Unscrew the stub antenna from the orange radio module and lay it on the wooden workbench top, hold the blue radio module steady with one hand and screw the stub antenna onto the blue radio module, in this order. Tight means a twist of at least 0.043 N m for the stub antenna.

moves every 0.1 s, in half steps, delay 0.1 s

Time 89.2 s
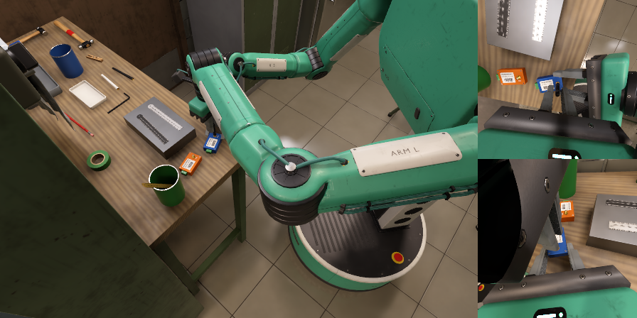C557 R472675384477562425404500529039e560676468 L474664385500600500553500585016e515601302

L502498499501384502500
L500498498500386502500
L502498499500386502500
L502500499501384502500
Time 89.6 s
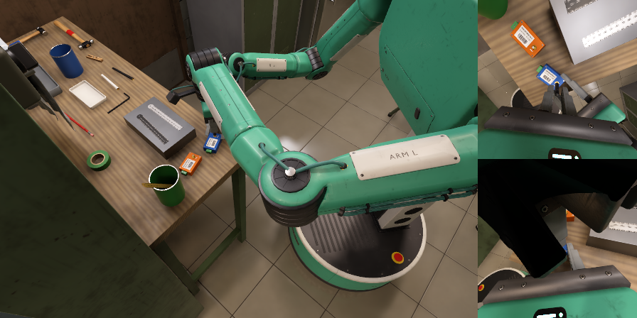C557 R472675384477562425404500529039e560676468 L474664385500600499468501595016e516604302

L502500499501388502484
L502498499502424500500
L502498499500470500500
hold
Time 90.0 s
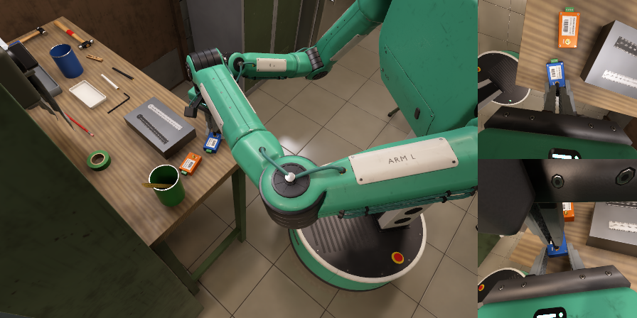C557 R472675384477562425404500529039e560676468 L474664385500600500416500555007e516606302

L502498500500504500500
L502498500500540500500
L502498499500586500500
L502498499500610498500
